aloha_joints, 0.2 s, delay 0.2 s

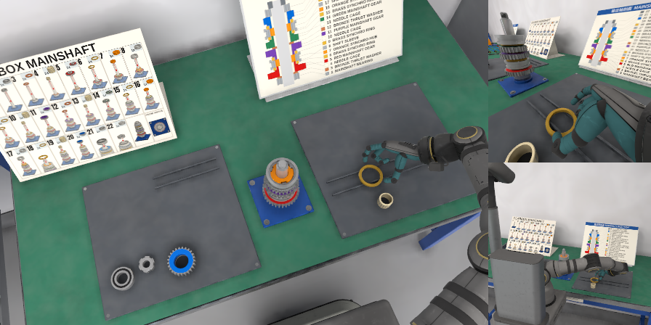R joints 72 75 45 63 7 72 -56, 455 -220 28, -24 65 -73, 94 34 0, 39, tips 13 4 97, 13 75 98, 5 37 62. Torso joints 508. Base. Camera 151 165 983, 41 -9 -91, -31 -95 -5
[1.262, 1.309, 0.791, 1.097, 0.119, 1.263, -0.977, 0.49, 0.013, 0.004, 0.097, 0.013, 0.075, 0.098, 0.005, 0.037, 0.062, 0.508, 0.000, 0.000, 0.000]

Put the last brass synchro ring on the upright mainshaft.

[1.276, 1.313, 0.786, 1.160, 0.118, 1.208, -0.998, 0.49, 0.013, 0.004, 0.097, 0.013, 0.075, 0.098, 0.005, 0.037, 0.062, 0.508, 0.000, 0.000, 0.000]
